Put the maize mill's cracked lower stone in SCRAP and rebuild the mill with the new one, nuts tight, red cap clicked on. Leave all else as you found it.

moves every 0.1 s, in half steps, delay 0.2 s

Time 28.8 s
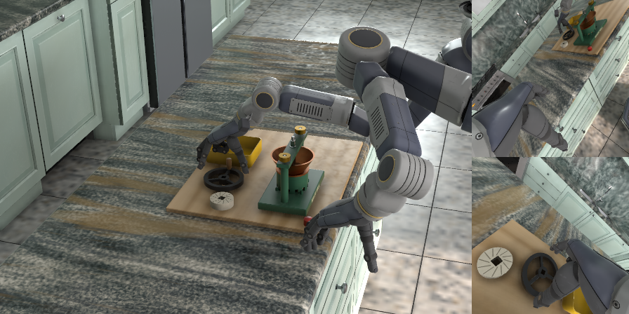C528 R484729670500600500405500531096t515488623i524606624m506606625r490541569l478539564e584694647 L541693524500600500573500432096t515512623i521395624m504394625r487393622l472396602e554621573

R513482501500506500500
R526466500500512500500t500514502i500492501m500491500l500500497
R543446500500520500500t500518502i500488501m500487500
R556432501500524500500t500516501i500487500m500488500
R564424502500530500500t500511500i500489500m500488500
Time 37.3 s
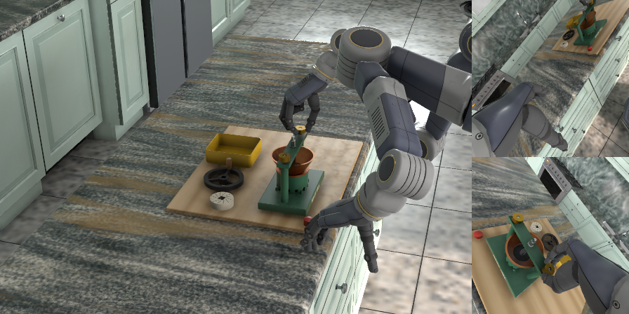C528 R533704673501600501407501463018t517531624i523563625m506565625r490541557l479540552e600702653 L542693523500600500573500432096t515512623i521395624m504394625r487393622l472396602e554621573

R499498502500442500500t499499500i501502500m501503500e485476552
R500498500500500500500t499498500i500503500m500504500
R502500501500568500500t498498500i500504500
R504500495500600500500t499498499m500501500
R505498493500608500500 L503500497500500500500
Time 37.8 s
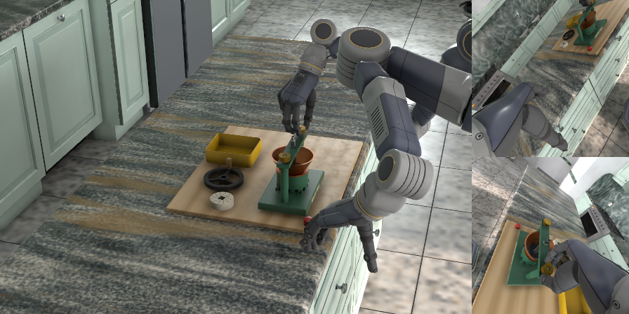C528 R533704673500600501424501435025t518528624i525567625m507568625r491540559l479540553e600701658 L541693524500600500573500432096t515512623i521395624m504394625r487393622l472396602e554621574

R504498495500608500500t499498500r500500502l500500502
R502498496500608500500m500501500r500500503
R499500497500608500500t499498501r500499503
R499500497500608500500r500500502l500500502
R501498498500608500500t499499500r500500502
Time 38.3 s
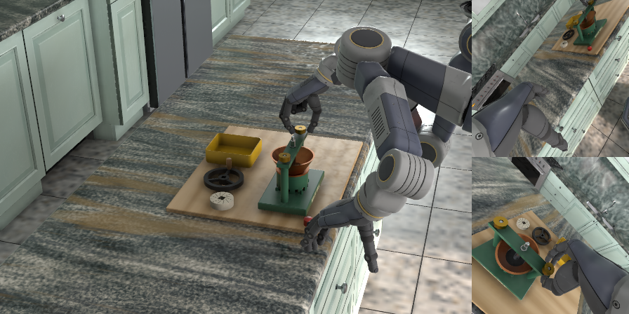C528 R533704672501600500405501531029t516525624i524569625m507569625r491540561l478540555e609707646 L542693524500600500573500432096t515512623i521395624m504394625r487393622l472396602e554621574

R501498498500606500500t499503500i499498500m500497500r499501504l501499504e457484495
R501498498501588498500t499505500i499497500m500496500
R500498500501566498500m500496500
R501500498501554498500t500504500i500500501m500501500l500500501
R501498498500548500500t501506499i500498500m499497499e464484468
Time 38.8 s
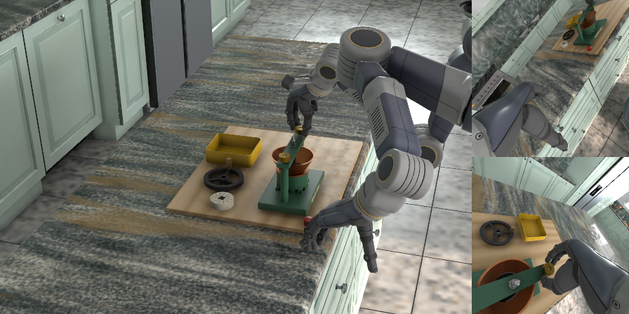C528 R533704672500600499468501595025t515527624i524567625m507568625r490540566l479539559e599703644 L541693524500600500573500432096t515512623i521395624m504394625r487393622l472396602e554621574

R503498499500496500500t502516495i499493498m499492497r500500497l500500498e497500466
R504500500500432500500l501500497
R506500502500400500500t501516494i499492497m500490496
R506500502500392500500t501519493i499491497m500489496r500500497l501501497
R504500502500390500500t501523491i498489497m500487495
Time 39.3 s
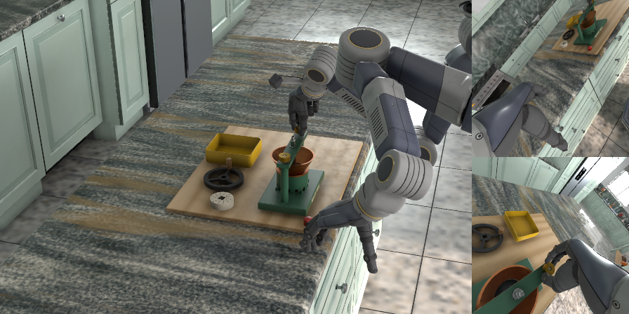C528 R533704672500600499459501591020t516531624i524565625m506567625r490540563l479539557e603705640 L541693523500600500573500432096t515512623i521395624m504394625r487393622l472396602e554621574

R503498503499390502500t501526489i498488496m500486494r500500497l500500498
R503498503499392502500t501530487i498486496m499485494r500501497l500500498
R503498503499392502500t501531485i498486495m499484493l500500498
R500498504499390502500r500501497l500501498
R498498504499392502500t501527489i498488496m500486495
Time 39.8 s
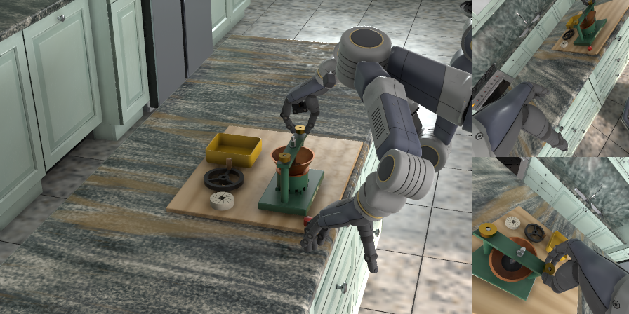C528 R533704672501600500401501511018t517532623i523564624m506566624r490540559l479540554e606706647 L542693523500600500573500432096t515512623i521395624m504394625r487393622l472396602e554621574

R498498504499406502500t500512497i500495499m500494498r500500499
R498498504499422502500t499500500i500501500m500501500r500500502l500499501
R497498503500432500500t499499500i500502500m500502500e474472552
R499498502500474500500t499498500i500503500m500504500r500500501e504488543
R502500501498544499500i500503500m500503500
